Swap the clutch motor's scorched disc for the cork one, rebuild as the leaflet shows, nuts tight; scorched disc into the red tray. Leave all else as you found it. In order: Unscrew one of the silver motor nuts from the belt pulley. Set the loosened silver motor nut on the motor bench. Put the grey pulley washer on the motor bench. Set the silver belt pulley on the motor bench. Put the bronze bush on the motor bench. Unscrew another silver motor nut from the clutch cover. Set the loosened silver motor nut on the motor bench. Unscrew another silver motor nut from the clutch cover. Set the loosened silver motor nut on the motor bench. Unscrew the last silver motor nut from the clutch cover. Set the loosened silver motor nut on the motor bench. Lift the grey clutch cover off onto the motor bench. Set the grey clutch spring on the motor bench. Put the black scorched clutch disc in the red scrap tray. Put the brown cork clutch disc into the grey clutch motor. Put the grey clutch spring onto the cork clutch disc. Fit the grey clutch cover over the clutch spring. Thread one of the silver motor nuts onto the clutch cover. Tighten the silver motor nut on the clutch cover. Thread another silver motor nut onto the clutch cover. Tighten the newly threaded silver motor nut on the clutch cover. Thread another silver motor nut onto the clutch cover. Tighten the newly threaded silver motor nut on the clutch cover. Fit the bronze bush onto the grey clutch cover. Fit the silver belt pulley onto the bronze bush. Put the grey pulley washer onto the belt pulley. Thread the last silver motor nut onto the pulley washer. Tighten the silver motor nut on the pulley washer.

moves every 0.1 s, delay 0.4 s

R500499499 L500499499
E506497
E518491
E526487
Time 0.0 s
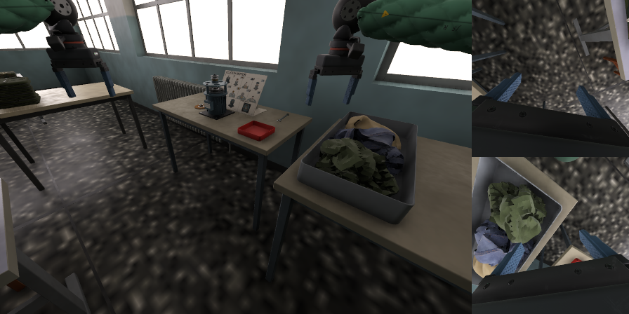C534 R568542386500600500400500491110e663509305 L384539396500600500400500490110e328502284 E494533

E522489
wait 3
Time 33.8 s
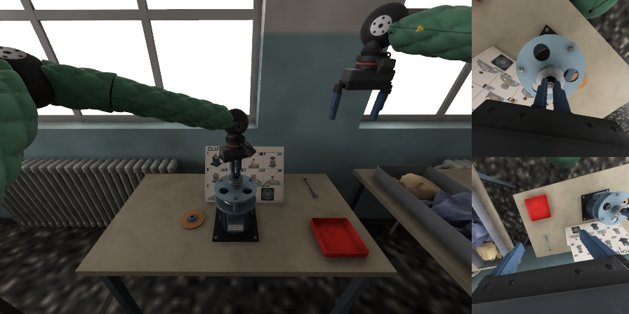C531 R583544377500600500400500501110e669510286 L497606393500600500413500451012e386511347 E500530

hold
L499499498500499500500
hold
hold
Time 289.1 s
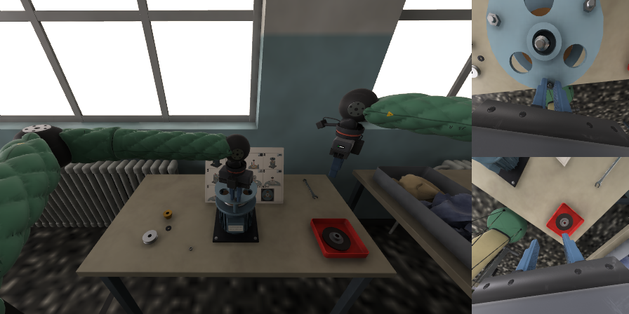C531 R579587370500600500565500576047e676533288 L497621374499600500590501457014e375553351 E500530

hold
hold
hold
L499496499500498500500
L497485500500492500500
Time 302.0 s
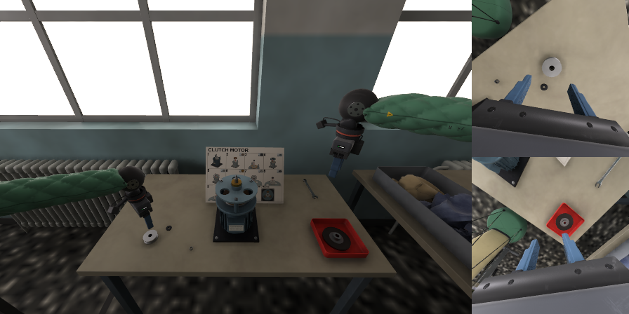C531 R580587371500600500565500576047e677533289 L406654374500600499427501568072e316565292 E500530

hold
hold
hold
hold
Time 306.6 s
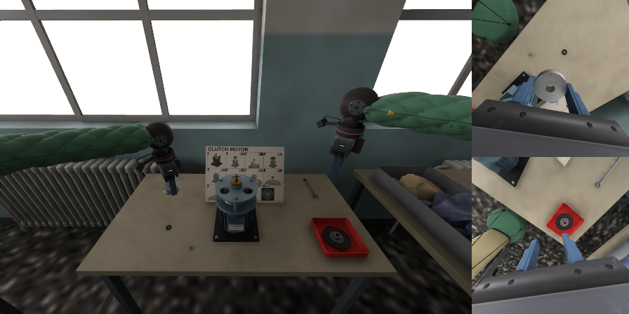C531 R580586370500600500565500576047e677533289 L437613380500600500444500583057e330549314 E500530

L561486512501507500500e554493540
L561488512500507500500e554497537
L558491511500507499500e554499533
L542499508501506499500
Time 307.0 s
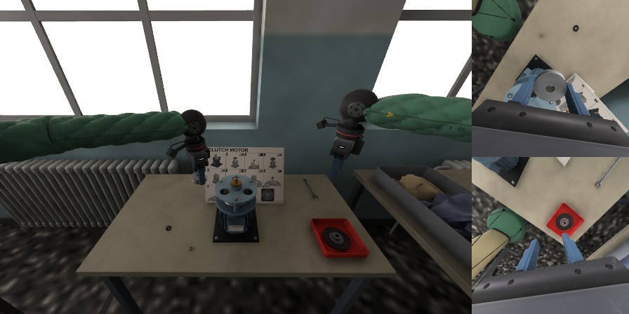C531 R580587370500600500565500576047e676533288 L463605385500600499454501589057e349545333 E500530

L527506505501505499500
L511505502
L502501499
hold
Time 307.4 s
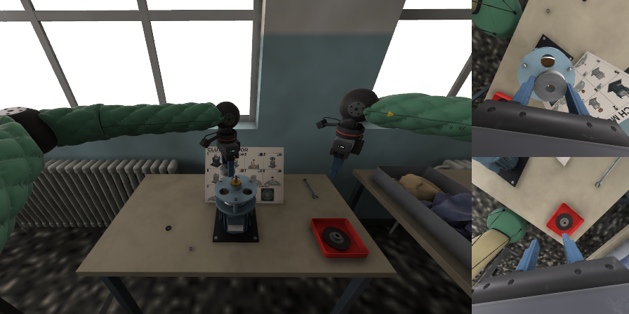C531 R579587370500600500565500576047e676533288 L493600391500600499465500593057e371541348 E500530

hold
hold
hold
hold
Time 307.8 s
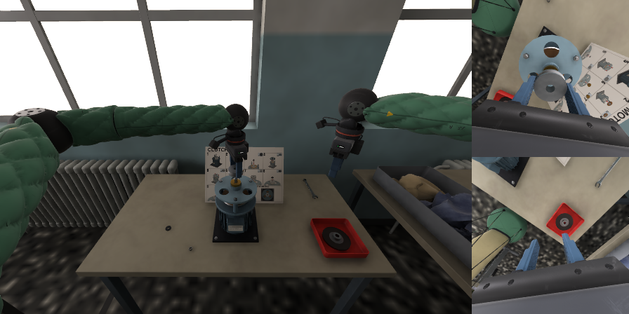C531 R579587370500600500565500576047e676533288 L498603392500600500467500595057e377542351 E500530

L498498500
hold
L498498499
hold
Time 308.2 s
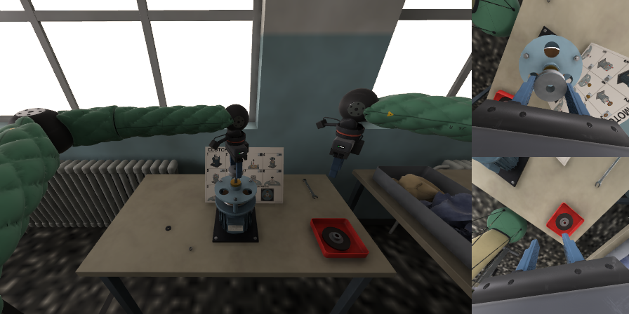C531 R579587370500600500565500576047e676533288 L498603392500600500467500595057e377543352 E500530

hold
L499499498
L499502499
L499506499
L499510499
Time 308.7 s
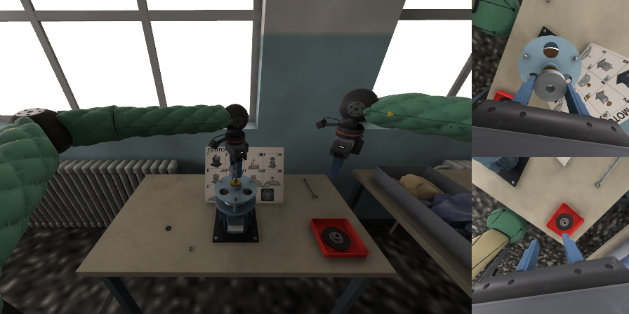C531 R579587370500600500565500576047e676533288 L497603393500600500467500595057e377543351 E500530

L499515498
L499519498e506512504
L499517499e504509503
L499512499
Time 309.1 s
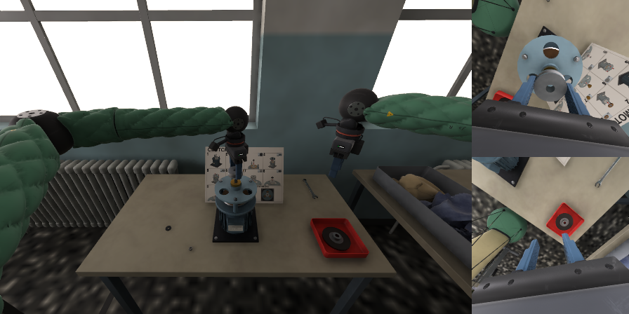C531 R579587370500600500565500576047e676533288 L497605393500600500467500595057e377544352 E500530

L499505499
hold
hold
hold
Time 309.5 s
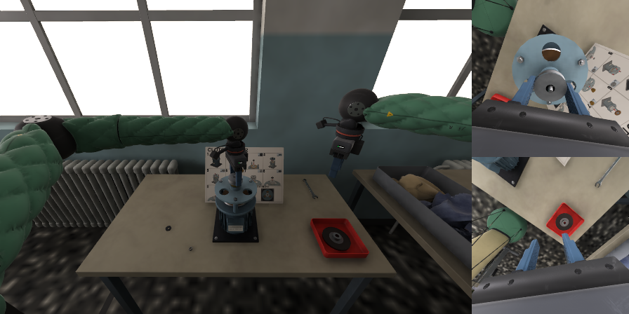C531 R579587370500600500565500576047e676533288 L497613392500600500467500595057e378547352 E500530

L499500499500500500515
hold
hold
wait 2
L499498498
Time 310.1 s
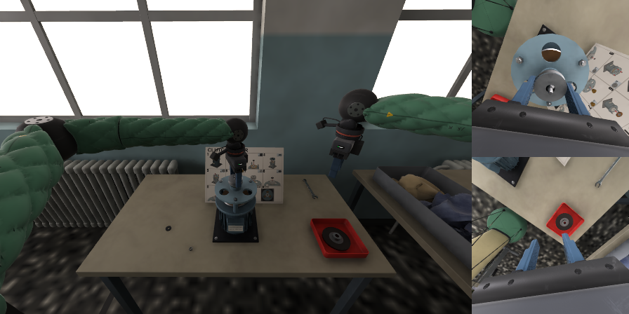C531 R579587370500600500565500576047e676533288 L497614393500600500467500595057e378548352 E500530

L499492498
L499480499
L497470499
L493467498500498500500
L479472497500495500466e487489492
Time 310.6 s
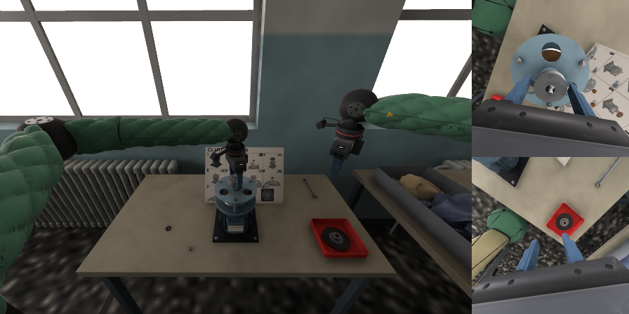C531 R579587370500600500565500576047e676533288 L497614392500600500467500595072e378548352 E500530

L460488495500494500500e472495484
L445500494500494500500
L437508494500493500500
L438514494500493500500e456514471
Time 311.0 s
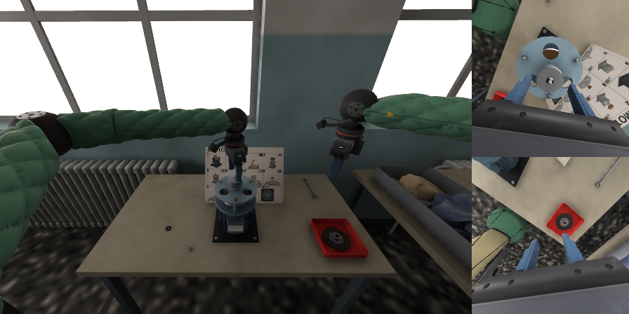C531 R579587370500600500565500576047e676533288 L496603392500600500466500594072e376543351 E500530

L439517493500493500500e460512470
L441520493500493500500e463512469
L443524494500493500500
L445530494500494500500
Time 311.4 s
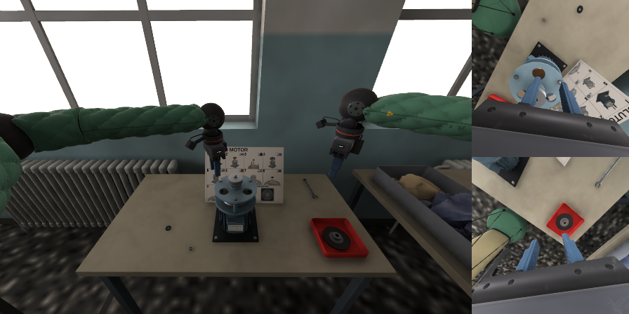C531 R579587370500600500565500576047e676533288 L478601391500600500458500591038e358543340 E500530

L448536495500494501500
L451543495499493501500e479519476
Re498502506 L459548495500493500500e483519480
L467552496500493500500e489523485
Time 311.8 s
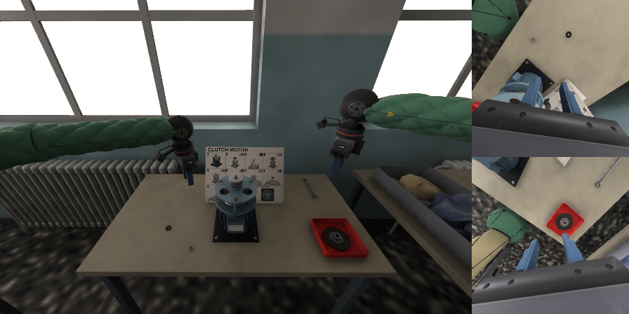C531 R580587370500600500565500576047e676533288 L449612388501600500448500585038e339548325 E500530

L474557497500493500500e494522492
Re496498506 L483560498501493500500
L490560498501494500500
L496552498500496500500
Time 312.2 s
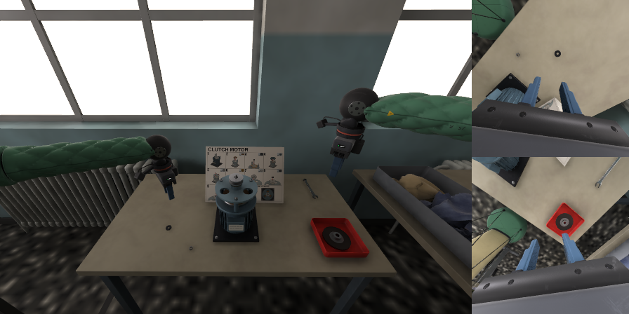C531 R580587370500600500565500576047e677534289 L429630387500600500439500580038e328556312 E500530

L498542498
L500524499
L501509499
hold
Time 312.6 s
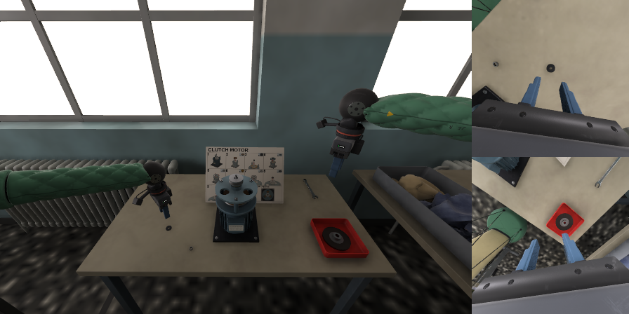C531 R580587370500600500565500576047e677533289 L421654386500600500432500574038e326566309 E500530

hold
hold
hold
hold
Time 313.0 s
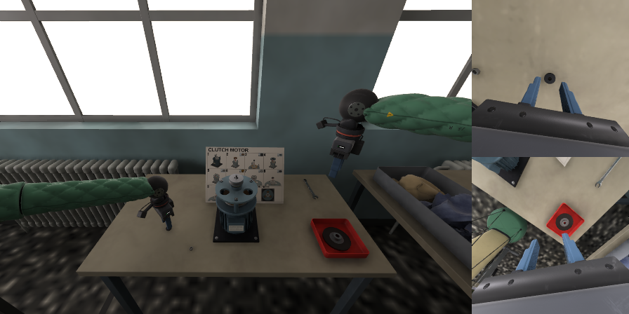C531 R580587370500600500565500576047e677533288 L420670386500600500430501572038e328572310 E500530

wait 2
L500505499
L501512499
L501514499
L500513500
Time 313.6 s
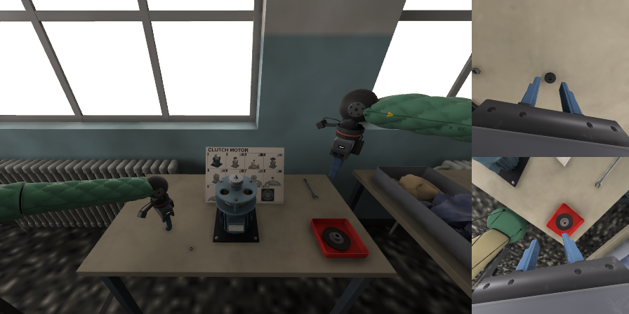C531 R580587370500600500565500576047e677533288 L420670386500600500430500572038e328572310 E500530

L499509500
L499503499501500500462
hold
hold
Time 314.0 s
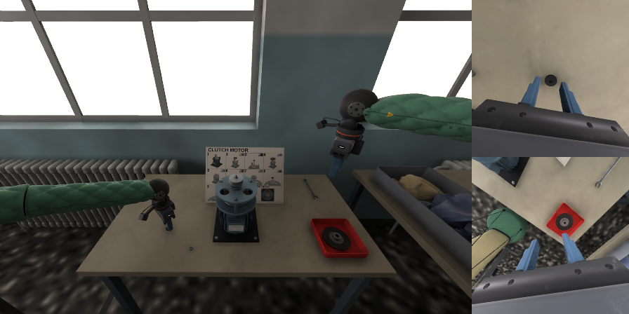C531 R580587370500600500565500576047e677533289 L420673386500600500431500572038e328574311 E500530

hold
hold
hold
L500486499
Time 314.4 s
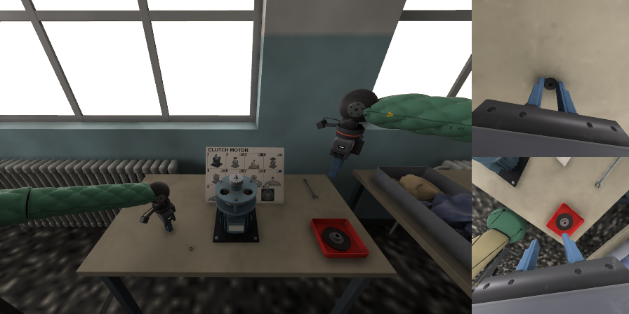C531 R580587370500600500565500576047e677533288 L420677386500600500431500572025e329575311 E500530

L500473499e500489502
L500465499e500486502
L500463499499502500500e499486501
L501461499499503500500
L502462499500504500500
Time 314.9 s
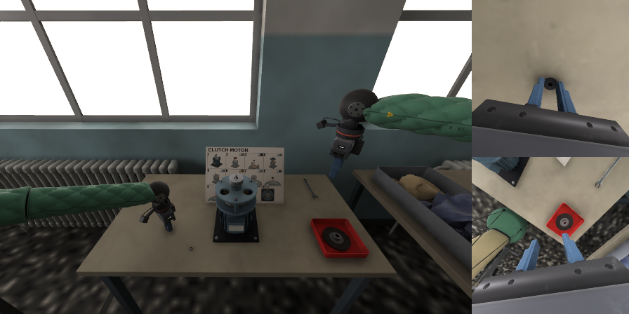C531 R580587370500600500565500576047e677533288 L420675386500600500430500572025e328575311 E500530

L503463499500504500500
L505462500500504500500
Re497501506 L508462500500504500500e505486508
L511463500500504500500
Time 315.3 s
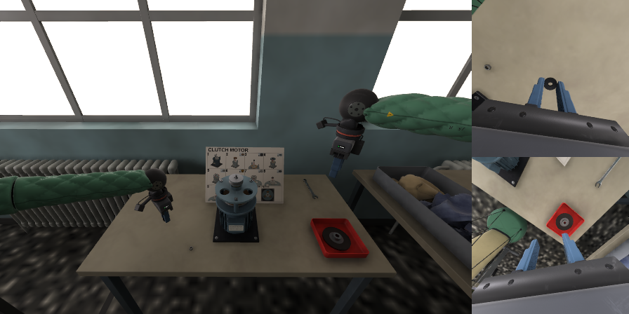C531 R580587370500600500565500576047e677533289 L420659386500600500432500573025e326567309 E500530

L514464501500504500500
L516466501500504500500
L519467501500504500500
L522468501500504500500e515488519
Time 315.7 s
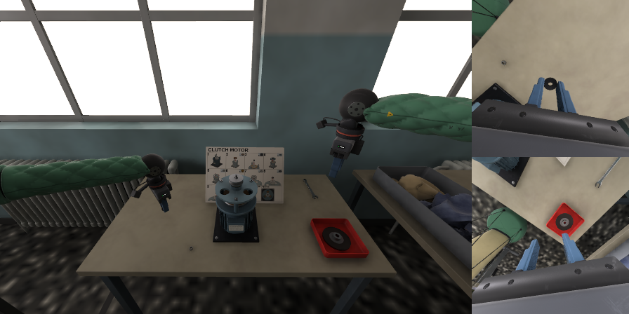C531 R580587370500600500565500576047e677533289 L423643386501600500437500578025e326561309 E500530

L524471501500504500500e516487520
L527472501500504500500
L528476501500504500500
L530477502500504500500
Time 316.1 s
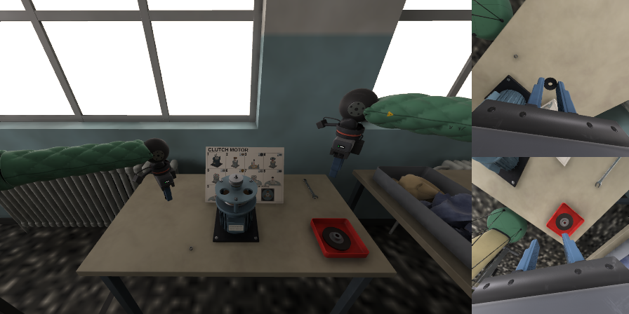C531 R580587370500600500565500576047e677534289 L429630387500600500441500581025e328556313 E500530

L531480502500504500500
L532482502500504500500e526490525
L533483502500504500500
L534484502500504500500
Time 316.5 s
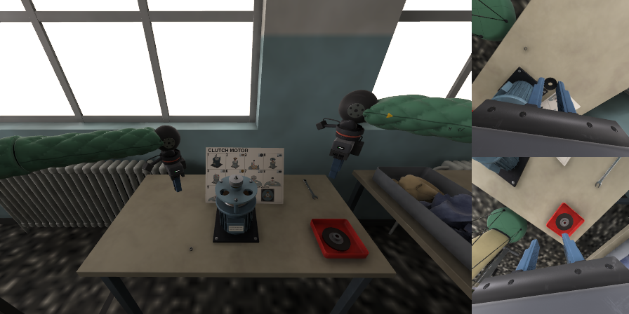C531 R580588370500600500565500576047e677534289 L442617388500600500447500585025e335552320 E500530

L535487502500504499500
L534489502500504499500
L535490502500504500500e532494524
L535490502500504500500
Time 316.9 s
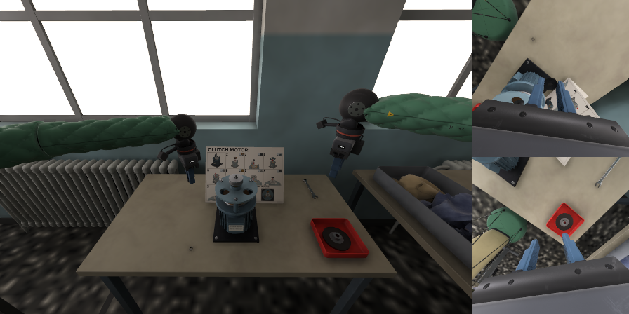C531 R580587370500600500565500576047e676533288 L456608389500600500452500588025e344546329 E500530

L535490502501504500500
L535491502501504499500
L535493502500504499500
L534495502500504500500e533500519
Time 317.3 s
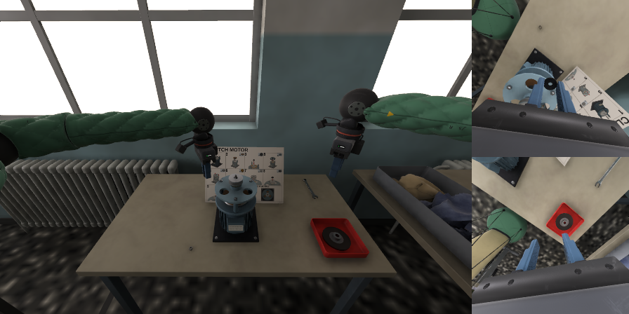C531 R580587370500600500565500576047e676533288 L472604391500600500458500591025e356544339 E500530

L529501501500504500500e532500517
L522506501
L512505500501501499500
hold
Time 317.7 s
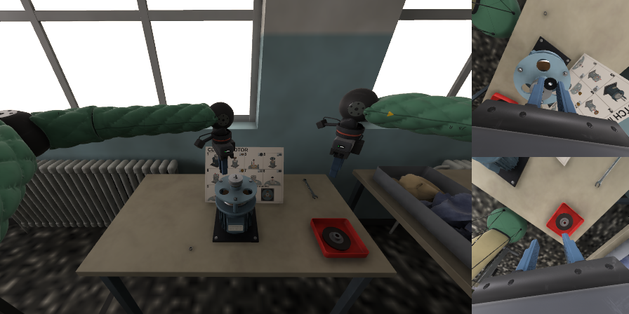C531 R579587370500600500565500576047e676533288 L488601392500600500464500593025e369542347 E500530

hold
hold
hold
hold
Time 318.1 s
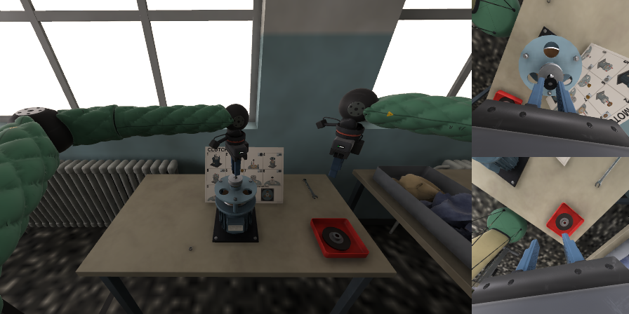C531 R579587370500600500565500576047e675533288 L498603393500600500467500594025e377542351 E500530

L499501499
L498503499
L498506499
L499510498
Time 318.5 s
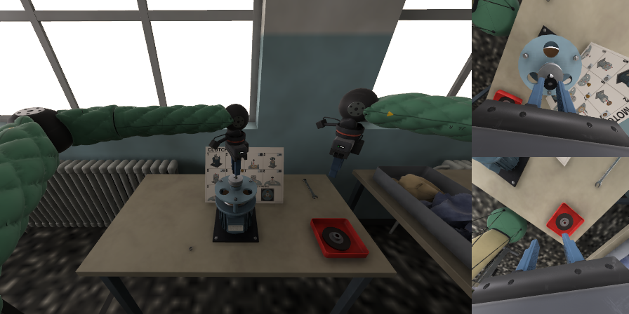C531 R579587370500600500565500576047e676533288 L498602393501600500467500595025e378542352 E500530

L499512498
L499510499
L499505499
hold
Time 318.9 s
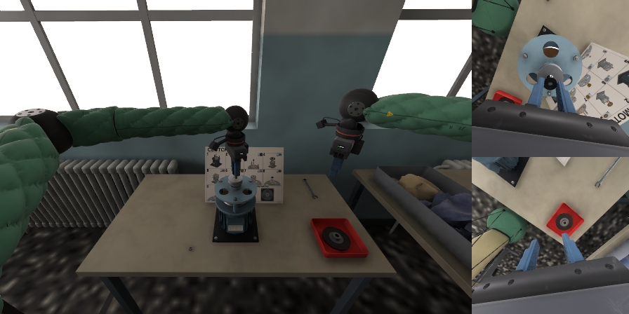C531 R579587370500600500565500576047e676533288 L497604393500600500467500595025e377543352 E500530

hold
hold
hold
hold
